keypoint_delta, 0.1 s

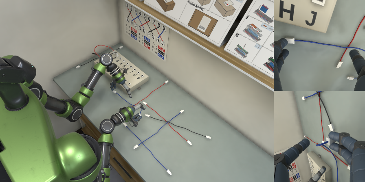R 20 1121 806, 62 58 52, -45 81 -37, 37, tips 0 -28 145, 12 26 146, -12 26 146. L -96 1161 993, 12 99 -8, 78 -15 -60, 122, tips 0 70 145, 12 -69 147, -12 -69 146. Base. Camera 1218, 0 76 65, 100 0 0

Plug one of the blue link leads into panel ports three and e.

R500500500502497502498504499t500500501i500501500m500500500 L502504499498500493494500503t500500501i500499500m500500500 B500500500
